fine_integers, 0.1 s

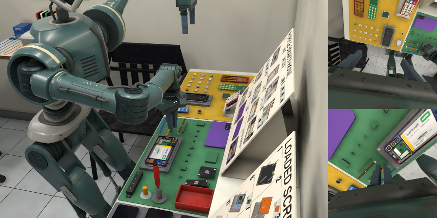R 368 31 48, 0 -2 -100, -54 -84 2, 9. L 365 337 320, 0 0 -100, 0 -100 0, 110. Base. Camera 698 -992 759, -28 81 -51, 95 29 -7
36831,3118,4777,30005,-8745,11,876,36484,33747,32025,-31404,-24,-6,11000,0,0,0

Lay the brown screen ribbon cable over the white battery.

37270,6227,4792,30983,-4712,-108,938,36486,33746,32030,-31413,-23,-8,11000,-9,-3,0
